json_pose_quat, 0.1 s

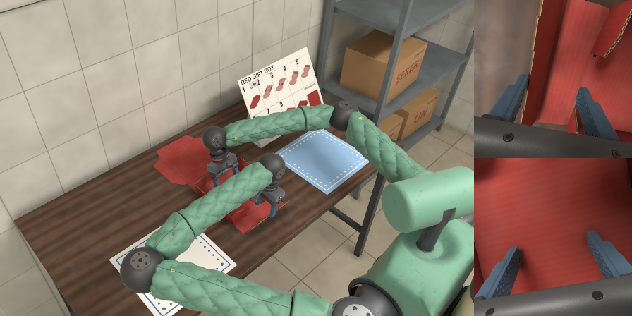R 763 6 17, -36 1 -93, 3 100 0, 81. L 571 14 63, 7 0 -100, 100 -4 7, 60. Base. Camera -81 777 1214, 53 -51 -68, -70 -72 0
{"right": {"position": [0.763, 0.006, 0.017], "rotation": [0.185, -0.015, -0.983, -0.003], "gripper": 0.081}, "left": {"position": [0.571, 0.014, 0.063], "rotation": [0.025, 0.719, 0.694, 0.025], "gripper": 0.060}, "base": [0.000, 0.000, 0.000]}

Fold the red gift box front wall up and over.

{"right": {"position": [0.761, 0.006, 0.008], "rotation": [0.189, -0.015, -0.982, -0.003]}, "left": {"position": [0.585, 0.014, 0.064], "rotation": [0.046, 0.718, 0.693, 0.045], "gripper": 0.059}}
